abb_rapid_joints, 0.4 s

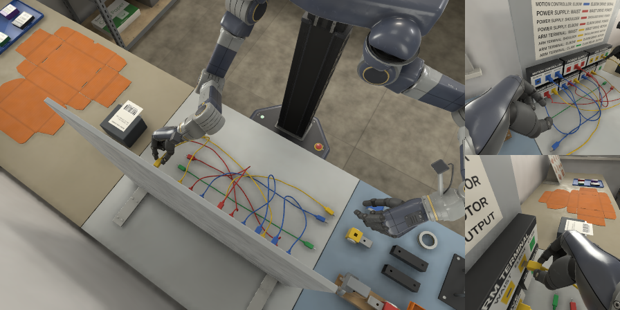R joints 11 39 -37 94 -27 -109 113, 577 -223 180, 60 -1 -80, -1 -100 0, 3, tips 15 33 125, 16 59 126, 7 45 63, -10 42 56, -22 42 51. L joints 95 77 -75 90 126 -72 -16, 424 357 270, -3 -62 -79, -95 26 -17, 12, tips 15 -28 124, 16 -66 126, 7 -44 74, -10 -40 66, -21 -39 60. Torso joints 530. Base. Camera 739 180 1056, -31 -23 -92, -54 84 -3
T_ROB_R: MoveAbsJ [11.0,38.9,-37.3,94.1,-27.4,-109.2,113.0], vmax, fine, tool0;
T_ROB_R: g_MoveTo 3.5;
T_ROB_R: Set_thumb [14.9,33.5,124.6];
T_ROB_R: Set_index [15.6,58.5,126.1];
T_ROB_R: Set_middle [6.8,45.3,62.7];
T_ROB_R: Set_ring [-10.0,41.9,56.3];
T_ROB_R: Set_little [-21.9,41.8,51.1];
T_ROB_L: MoveAbsJ [95.1,77.0,-75.3,89.5,126.3,-72.5,-16.3], vmax, fine, tool0;
T_ROB_L: g_MoveTo 11.8;
T_ROB_L: Set_thumb [15.0,-28.1,124.4];
T_ROB_L: Set_index [15.5,-65.7,125.6];
T_ROB_L: Set_middle [6.7,-44.0,74.1];
T_ROB_L: Set_ring [-10.3,-40.0,66.0];
T_ROB_L: Set_little [-21.2,-39.0,59.8];
Set_torso [529.7];
Set_base [0.0,0.0,0.0];

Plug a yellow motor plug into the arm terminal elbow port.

T_ROB_R: MoveAbsJ [10.9,39.4,-36.7,93.3,-26.6,-108.3,113.0], vmax, fine, tool0;
T_ROB_R: g_MoveTo 0.0;
T_ROB_R: Set_thumb [17.0,52.7,118.6];
T_ROB_R: Set_index [19.1,39.1,118.6];
T_ROB_R: Set_ring [-10.5,41.4,56.9];
T_ROB_R: Set_little [-21.4,41.4,51.4];
T_ROB_L: MoveAbsJ [95.0,77.0,-75.3,89.4,126.3,-72.5,-16.3], vmax, fine, tool0;
T_ROB_L: g_MoveTo 12.1;
T_ROB_L: Set_thumb [14.3,-28.0,124.4];
T_ROB_L: Set_index [15.4,-65.6,125.6];
T_ROB_L: Set_middle [6.7,-44.1,74.3];
T_ROB_L: Set_ring [-10.4,-40.0,65.9];
T_ROB_L: Set_little [-21.5,-38.9,59.9];
Set_base [0.2,0.0,0.0];
